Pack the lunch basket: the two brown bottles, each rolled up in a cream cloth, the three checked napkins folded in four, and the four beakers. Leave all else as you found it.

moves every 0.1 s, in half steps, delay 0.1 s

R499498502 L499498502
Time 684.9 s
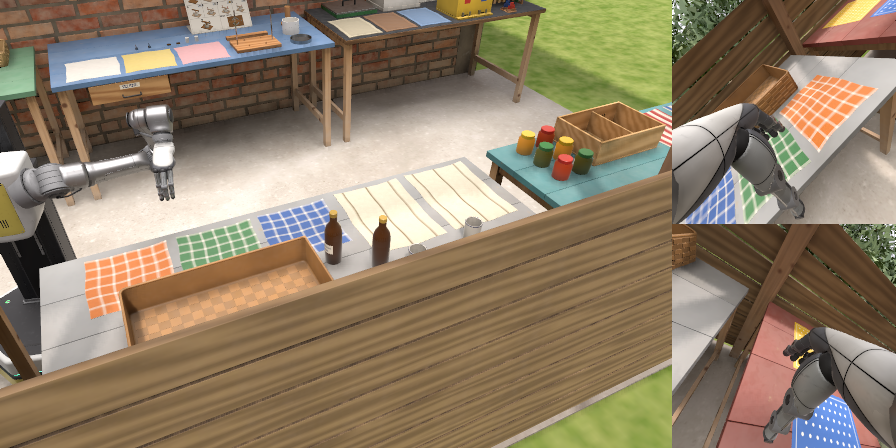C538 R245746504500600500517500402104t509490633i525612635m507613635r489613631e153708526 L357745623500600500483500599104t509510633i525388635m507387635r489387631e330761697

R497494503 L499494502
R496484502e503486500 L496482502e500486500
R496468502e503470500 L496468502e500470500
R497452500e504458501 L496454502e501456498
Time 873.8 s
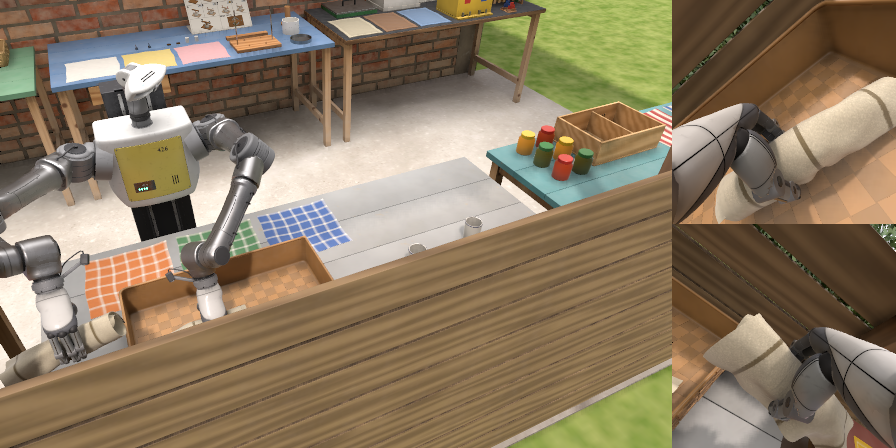C538 R348741452500600500541500409051t513515634i525583635m510580642r488585632e268702527 L414783496495599511459488591053t511493634i524424637m507424637r488423632e441690584

Rt505545487 Lt504457492m499517494
Rt505545487 L500494503t504457492
Rt505545487 Lt504457492r500505499
Rt505545487 Lt504457492
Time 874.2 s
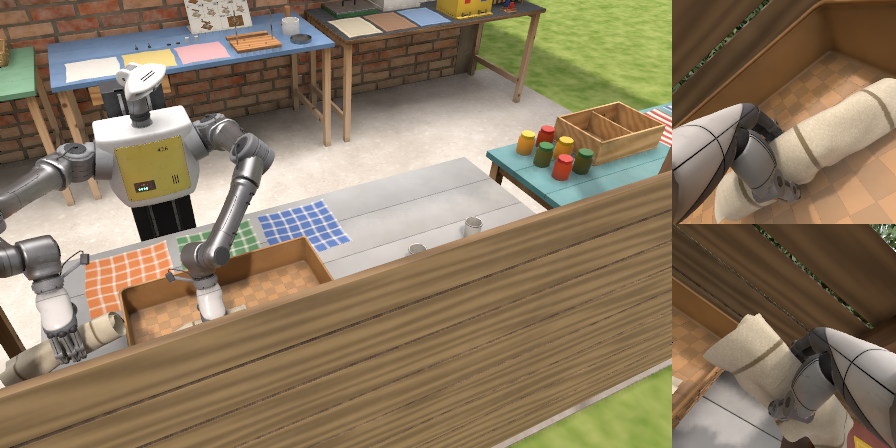C538 R348741452500600500541500409051t513515634i525583635m510580642r488585632e268702527 L414783496495599511459488591053t511493634i524425636m507425636r489423631e441690584

Rt505545487 Lt504457492
Rt505545487 Lt504457492
Rt505545487 Lt504457492
Rt505545487 Lt504457492
Rt505545487 Lt504457492
Rt505545487 L502498504t503460493i499524492m499514495r500504499
Rt505545487 Lt501475499i500507499m500501499r500493501
Rt505545487 Lt499498501i500483500m500481500r500479501
Rt505545487 Lt498509500i500475499m500474499r500479501
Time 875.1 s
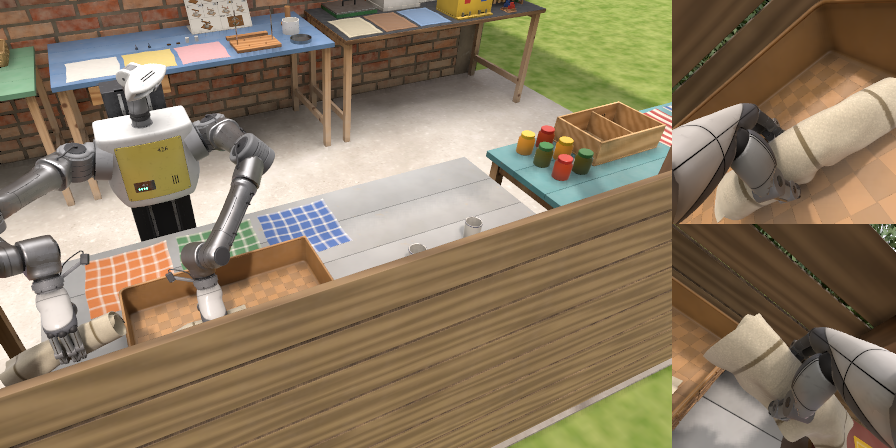C538 R348741452500600500541500409051t513515634i525583635m510580642r488585632e268702527 L414783496495599511459488591055t512490634i525419637m507418637r489414633e441690584

Rt505545487 Lt498515499i499473497m499475498r500483499
Rt505545487 Lt498511499i500484498m500487498r500490498
Rt505545487 Li500495500r500494499
Rt505545487
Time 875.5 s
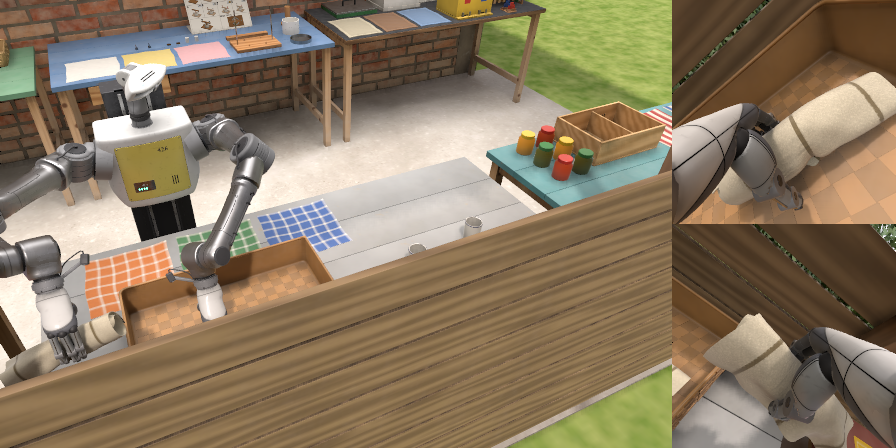C538 R348741452500600500541500409051t513515634i525583635m510580642r488585632e268702527 L414783496495599511459488591093t510503634i525394635m507395635r488396631e441690584

Rt505545487
Rt505545487 Lt500499500i500501500m500500501
Rt505545487
Rt505545487
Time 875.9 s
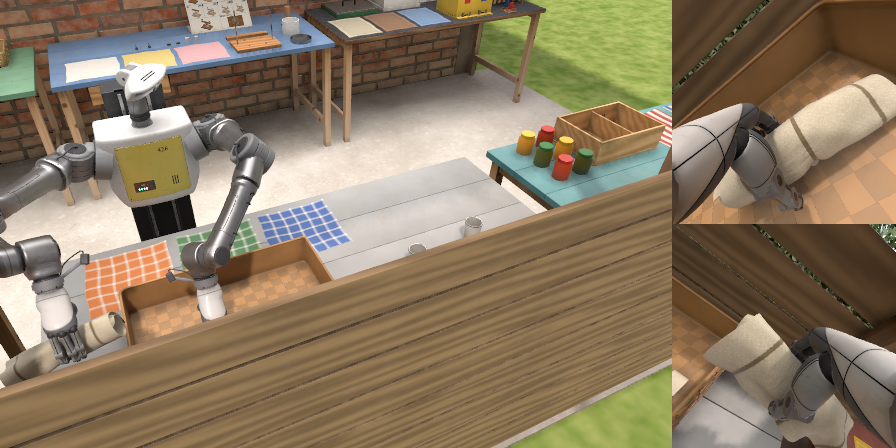C538 R348741452500600500541500409051t513515634i525583635m510580642r488585632e268702527 L414783496495599511459488591091t510502634i525395636m507395635r488395631e441690584

Rt505545487
Rt505545487
Rt505545487 L500490503
Rt505545487 L500474503
Rt505545487 L502452501497498500500
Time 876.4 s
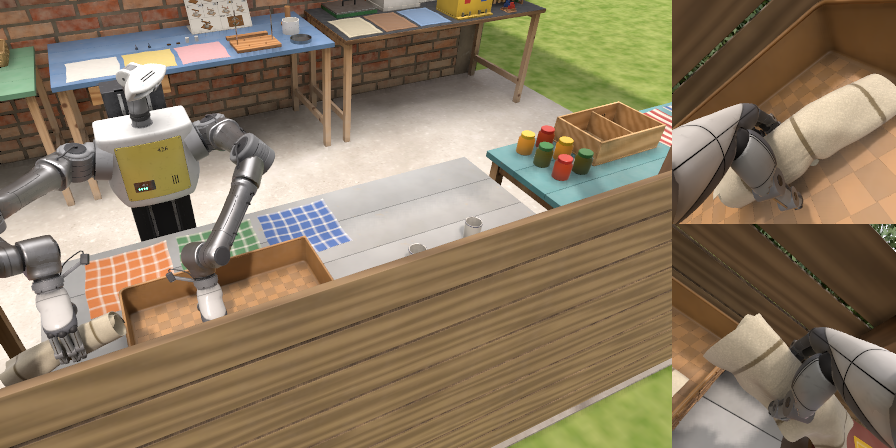C538 R348741452500600500541500409051t513515634i525583635m510580642r488585632e268702527 L414782496495599511459488591091t510502634i525395636m507395636r488395631e441689585

Rt505545487 L502432501496498499500
Rt505545487 L502422504494500498500
Rt505545487 L508418509494500498500
Rt505545487 L520424520494500498500
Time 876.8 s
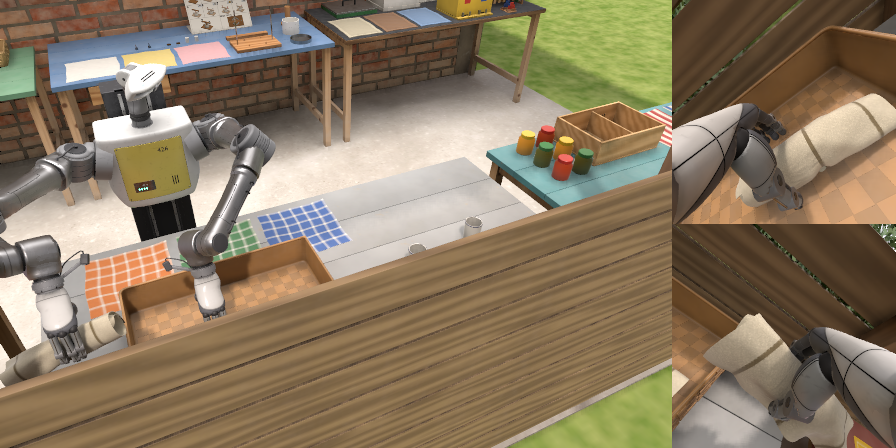C538 R348741452500600500541500409051t513515634i525583635m510580642r488585632e268702527 L414769496496600508459491591091t510502634i525395636m507395636r488395631e442681589

Rt505545487 L534432531494500498500
Rt505545487 L545442540494500498500
Rt505545487 L552450547494500498500e538464548
Rt505545487 L555458552494500498500e540468552
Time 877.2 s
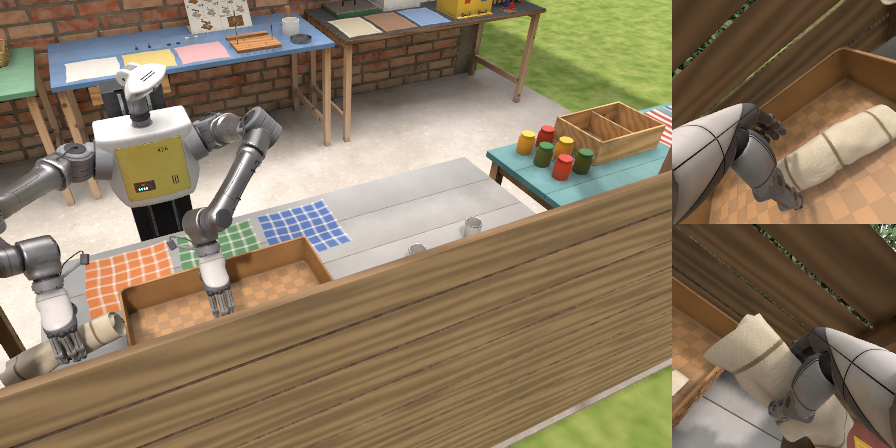C538 R348741452500600500541500409051t513515634i525583635m510580642r488585632e268702527 L421756502498600503458496591091t510502634i525395636m507395636r488395631e449671599

Rt505545487 L557462553e541474553
Rt505545487 L559468555498500499500
Rt505545487 L560470553498500499500
Rt505545487 L560476556
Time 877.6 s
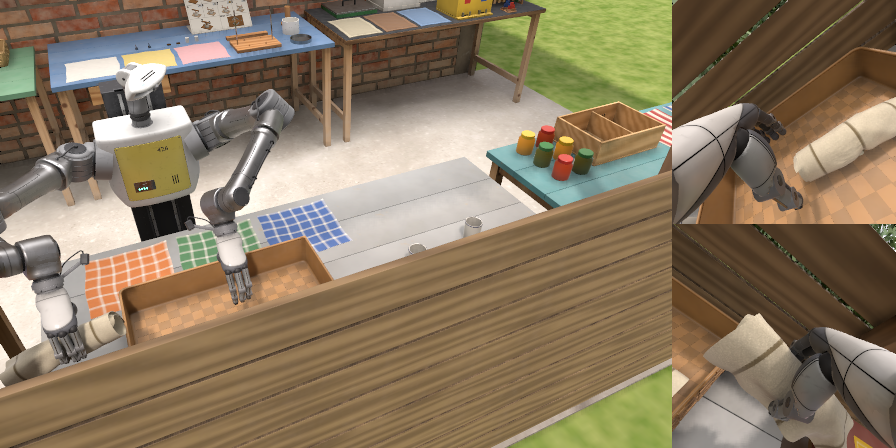C538 R348741452500600500541500409051t513515634i525583635m510580642r488585632e268702527 L433749512499600500458500591091t510502634i525395636m507395636r488395631e458666611

Rt505545487 L559476557
Rt505545487 L557478559
Rt505545487 L557480559
Rt505545487 L557482559e535500561
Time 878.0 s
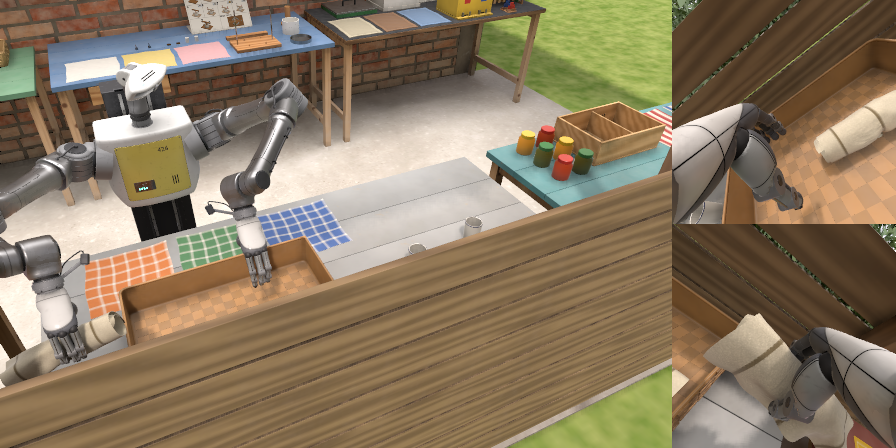C538 R348741452500600500541500409051t513515634i525583635m510580642r488585632e268702527 L445745523500600500458500591091t510502634i525395636m507395636r488395631e468665625

Rt505545487 L557482559e532502561
Rt505545487 L556484561e532506564
Rt505545487 L555488562e532510564
Rt505545487 L556490563e530514564
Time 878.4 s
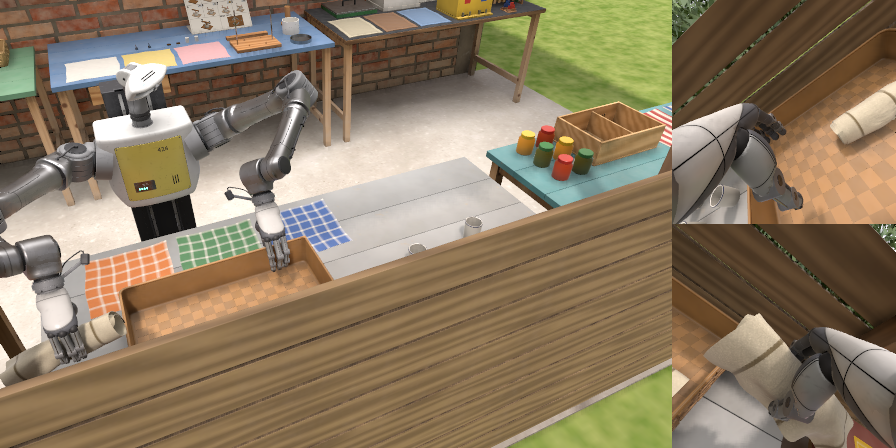C538 R348741452500600500541500409051t513515634i525583635m510580642r488585632e268702527 L457742535499600500458500591091t510502634i525395636m507395636r488395631e474665640

Rt505545487 L556492563e528516566
Rt505545487 L550494558e523516559
Rt505545487 L538494545
Rt505545487 L524496531
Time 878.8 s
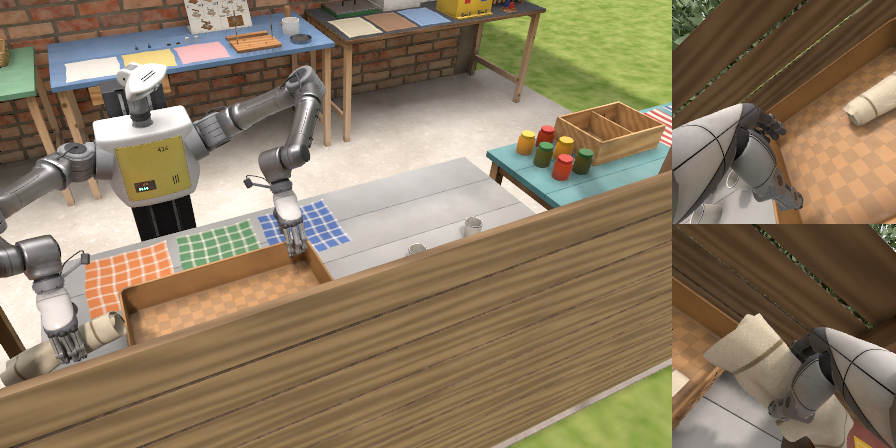C538 R348741453500600500541500409051t513515634i525583635m510580642r488585632e268702527 L468740547499600500458500591091t510502634i525395636m507395636r488395631e479668654

Rt505545487 L511498515
Rt505545487
Rt505545487
Rt505545487
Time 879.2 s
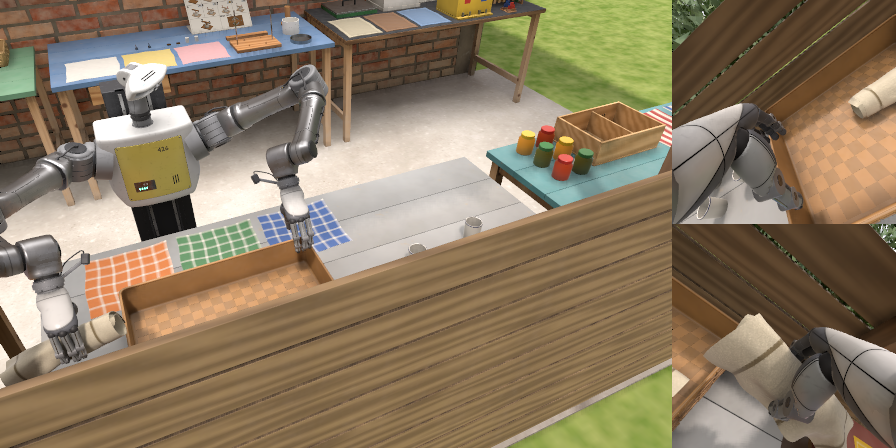C538 R348741452500600500541500409051t513515634i525583635m510580642r488585632e268702527 L470740549499600500458500591091t510502634i525395636m507395636r488395631e480668655

Rt505545487
Rt505545487
Rt505545487
Rt505545487 L497498500
Rt505545487
Rt505545487
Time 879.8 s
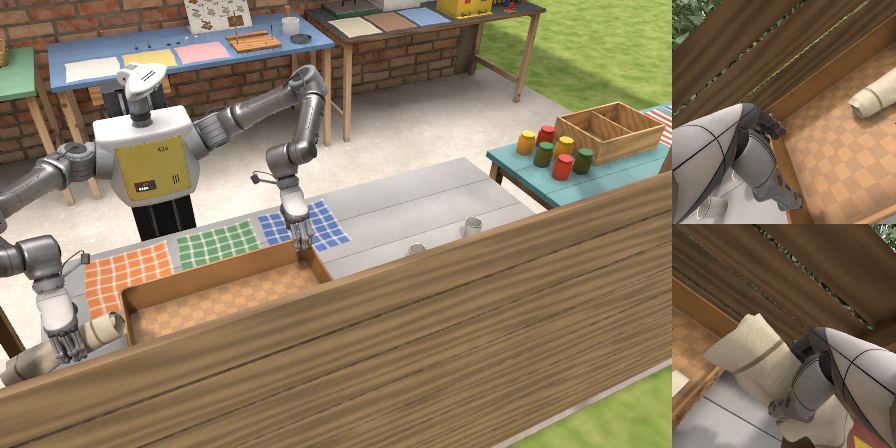C538 R348741452500600500541500409051t513515634i525583635m510580642r488585632e268702527 L470740549499600500458500591091t510502634i525395636m507395636r488395631e480668655

Rt505545487
Rt505545487
R514494509t505545487
R531494516t505545487
R555494525498500499500t505545487
R571494534t505545487
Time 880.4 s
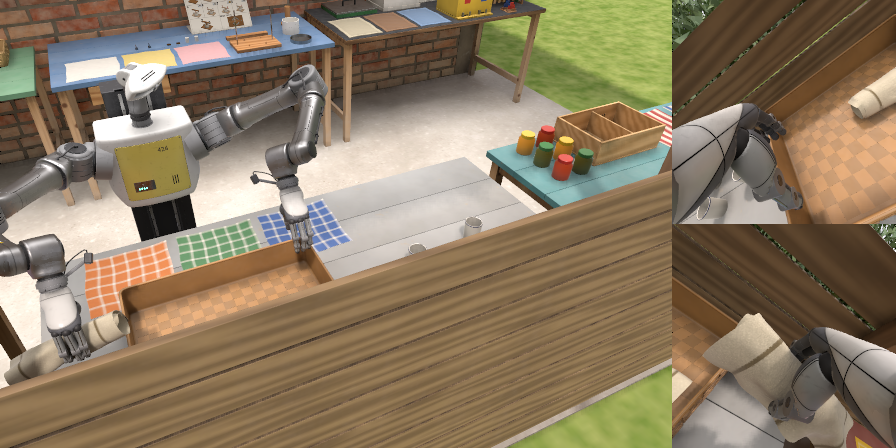C538 R352741454500600500541500409051t513515634i525583635m510580642r488585632e272702526 L470740549500600500458500591091t510502634i525395636m507395636r488395631e480668655

R580496536496500499500t505545487
R581496534t505545487
R581496532496500499500t505545487
R579496530t505545487
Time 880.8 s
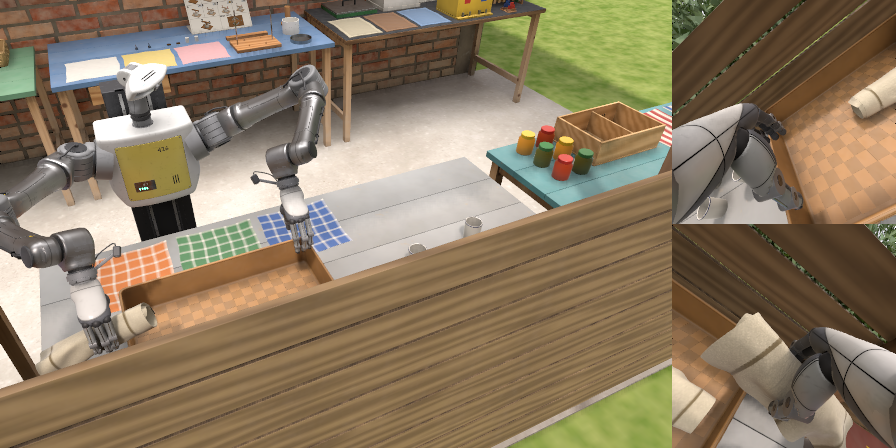C538 R369741460501600498541498409051t513515634i525583635m510580642r488585632e282701525 L470740549499600500458500591091t510502634i525395636m507395636r488395631e480668655

R580496529496500499500t505545487
R582496527494500498500t505545487
R582498527t505545487
R582498524495500496500t505545487
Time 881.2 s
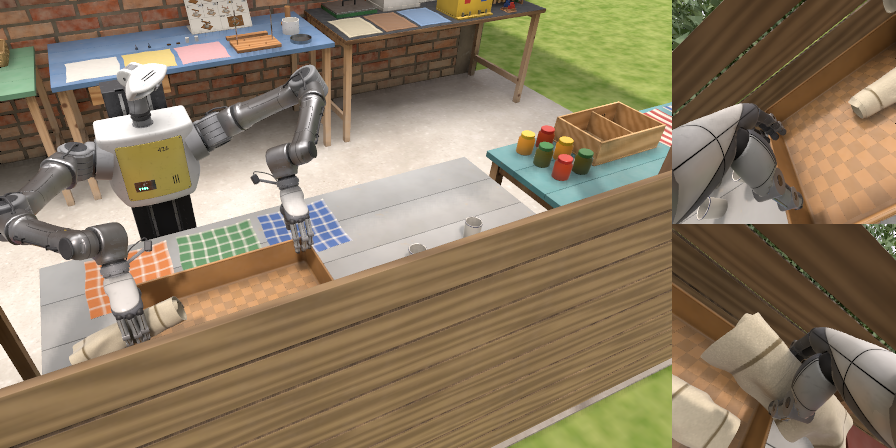C538 R386742466502600495541495409051t513515634i525583635m510580642r488585632e295700525 L470740549499600500458500591091t510502634i525395636m507395636r488395631e480668655

R580502523495500496500t505545487
R582502524494500498500t505545487
R582502524494500498500t505545487
R580504523494500498500t505545487
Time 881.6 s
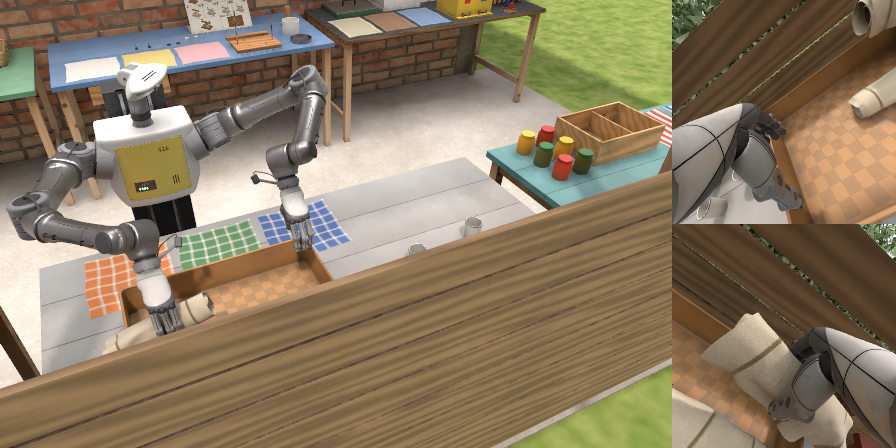C538 R404743470503600493541492409051t513515634i525583635m510580642r488585632e310700526 L470740549499600500458500591091t510502634i525395636m507395636r488395631e480668655

R575514516493500496500t505545487
R571528512493500496500t505545487
R555532510494500498500t505545487
R539526507t505545487
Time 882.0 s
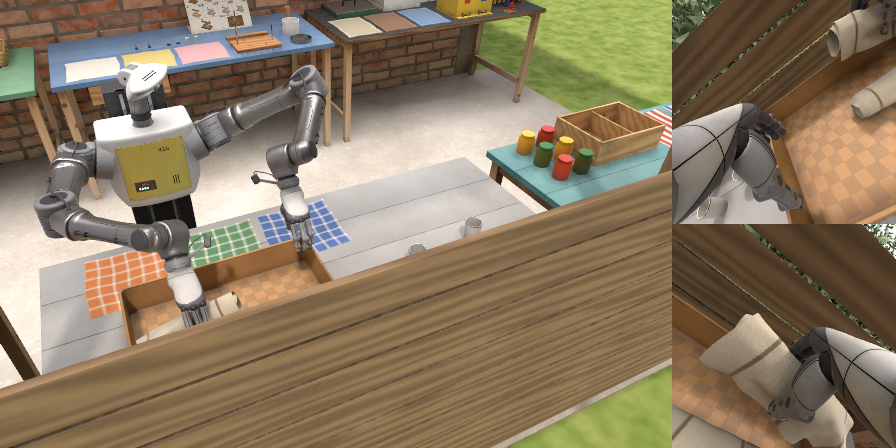C538 R420748473505599489541488410051t513515634i525583635m510580642r488585632e324703530 L470740549499600500458500591091t510502634i525395636m507395636r488395631e480668655

R517512504497500497500t505545487
Rt505545487
Rt505545487
Rt505545487
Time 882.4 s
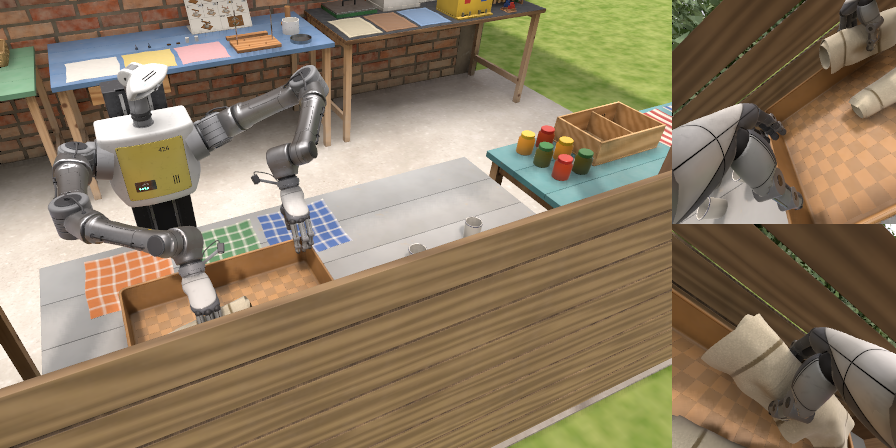C538 R424751473506599488541486410050t513515634i525583635m510580642r488585632e326704531 L470740549499600500458500591091t510502634i525395636m507395636r488395631e480668655

Rt505545487
Rt505545487
R496494502t505545487
R493498499t505545487
Rt505545487
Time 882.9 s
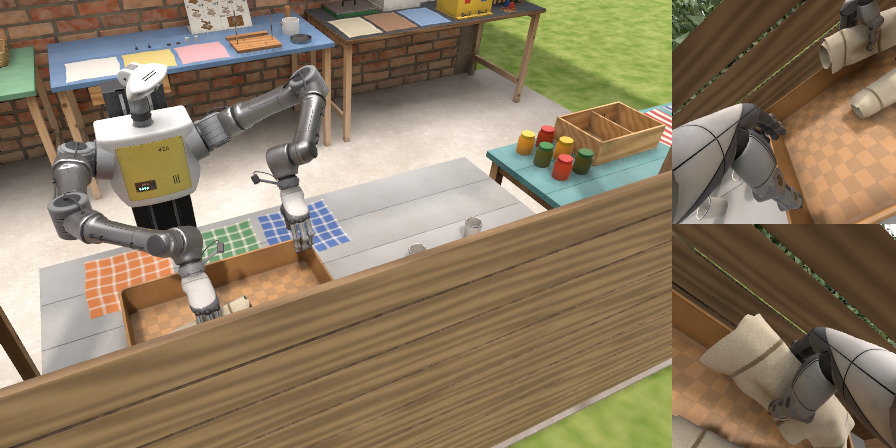C538 R424751473506599487541486410050t513515634i525583635m510580642r488585632e326704530 L470741549499600500458500591091t510502634i525395636m507395636r488395631e480668655

Rt505545487
Rt505545487
Rt505545487
Rt505545487
R497500500t505545487
R498510499t505545487
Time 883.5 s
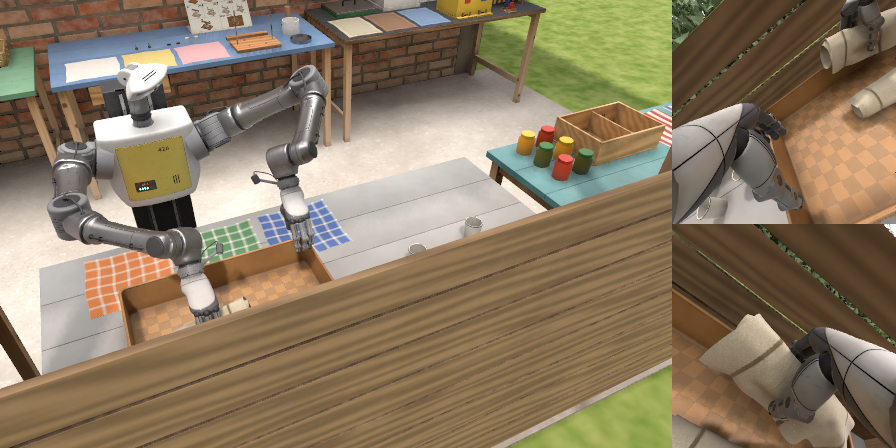C538 R423752473506599487541486410050t513515634i525583635m510580642r488585632e326705530 L470740549499600500458500591091t510502634i525395636m507395636r488395631e480668655

R500522494499500502500t505545487
R501532493t505545487
R502538494t505545487
R501540496t505545487
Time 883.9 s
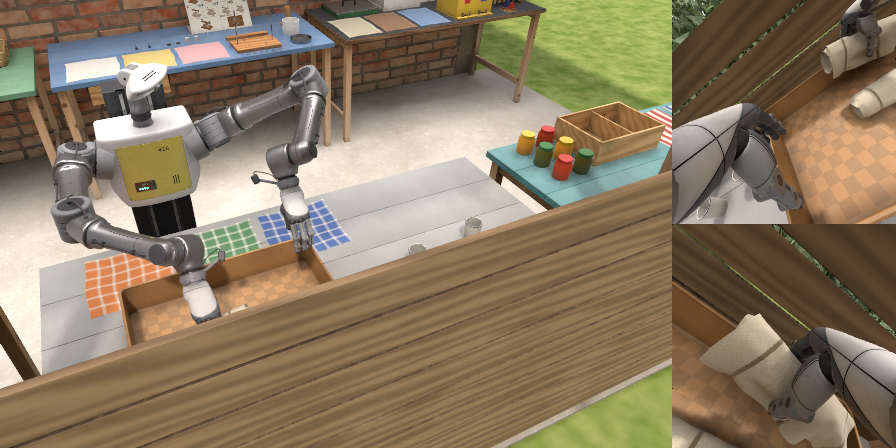C538 R424759471505599487541486410050t513515634i525583635m510580642r488585632e328708531 L470740549499600500458500591091t510502634i525395636m507395636r488395631e480668655

R500540497t505545487
R498540499t505545487
R497540500502500501500t505545487
R496540502504500501500t505545487
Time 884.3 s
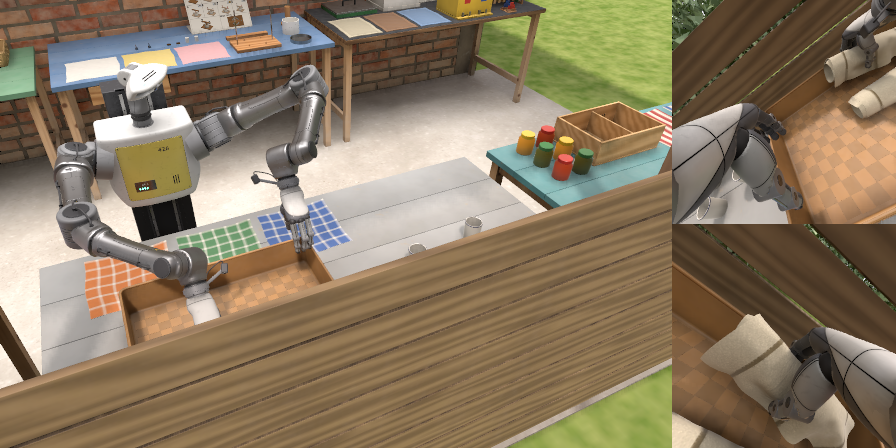C538 R425769470505599488541487410050t513515634i525583635m510580642r488585632e329713531 L470740549499600500458500591091t510502634i525395636m507395636r488395631e480668655

R495538506506500502500t505545487
R492538509509500505500t505545487
R494530510510500506500t505545487
R494520513510500503500t505545487
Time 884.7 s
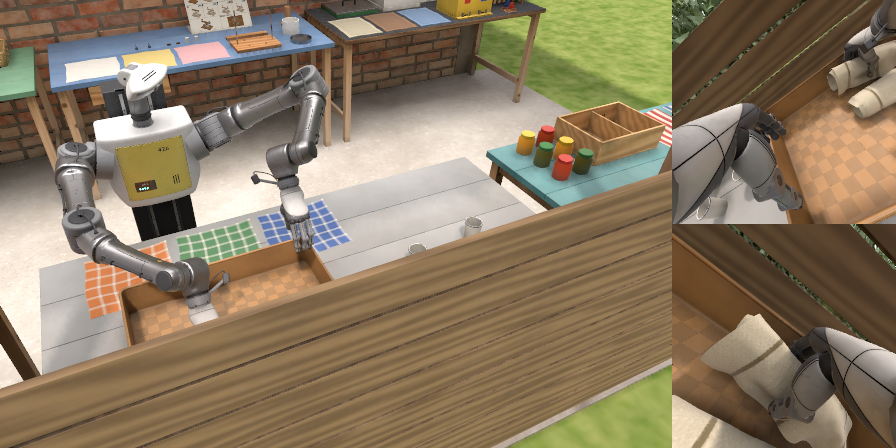C538 R424778471502600494541493409050t513515634i525583635m510580642r488585632e331718532 L470740549499600500458500591091t510502634i525395636m507395636r488395631e480668655

R494508510506500502500t505545487
Rt505545487
Rt505545487
Rt505545487
Rt505545487
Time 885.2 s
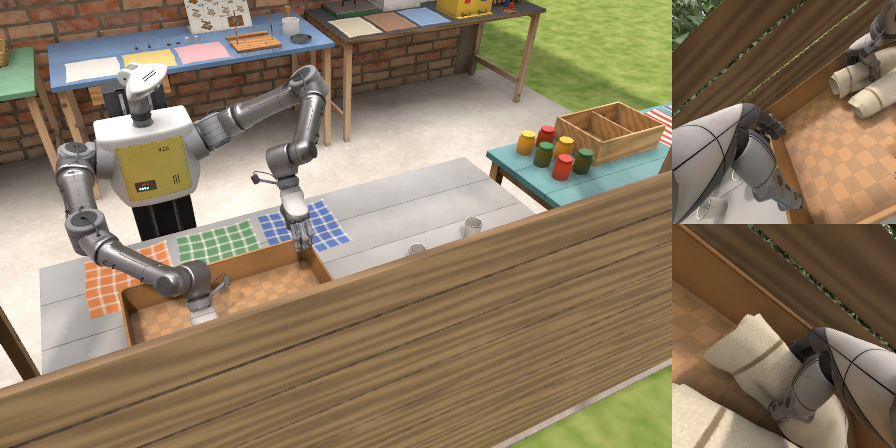C538 R424779472501600496541496409050t513515634i525583635m510580642r488585632e332719532 L470740549499600500458500591091t510502634i525395636m507395636r488395631e480668655

Rt505545487
Rt505545487
R495496503t505545487
R495500503502500501500t505545487
R495502503t505545487
R497502503t505545487
R498502506501500498500t505545487
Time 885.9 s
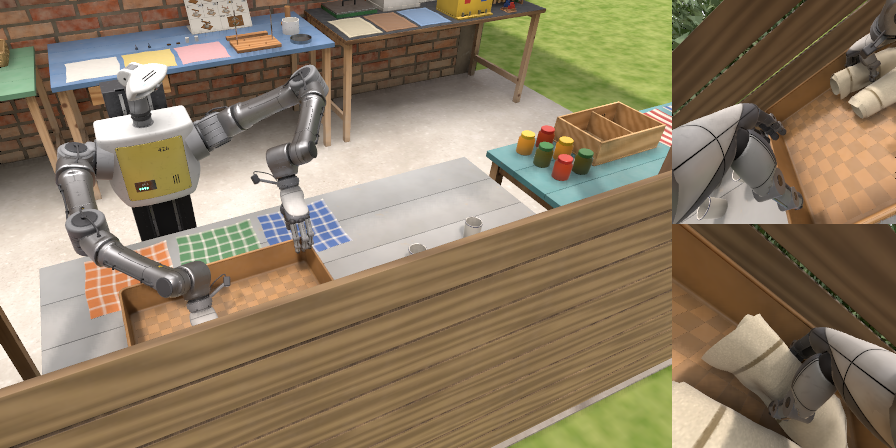C538 R423781473501600497541497409050t513515634i525583635m510580642r488585631e332720532 L470740549499600500458500591091t510502634i525395636m507395636r488395631e480668655

R496502505503500500500t505545487
R496502505t505545487
R496504505t505545487
R496504505502500501500t505545487
